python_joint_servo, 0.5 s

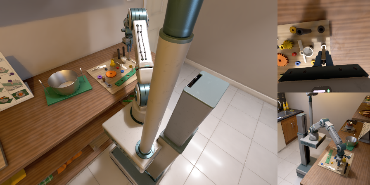R joints 35 49 -1 68 0 62 -34, 581 -374 111, 0 -1 -100, -3 -100 1, 12. Torso joints 509. Base. Camera -166 336 678, 43 -52 -74, -72 -69 6
arm.servo_j([0.614, 0.853, -0.011, 1.193, 0.005, 1.090, -0.593])
arm.gripper.move(0.012)
torso.move(0.509)
base.move(0.000, 0.000, 0.000)

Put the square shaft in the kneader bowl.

arm.servo_j([0.535, 0.730, -0.014, 1.210, 0.005, 1.196, -0.500])
arm.gripper.move(0.000)
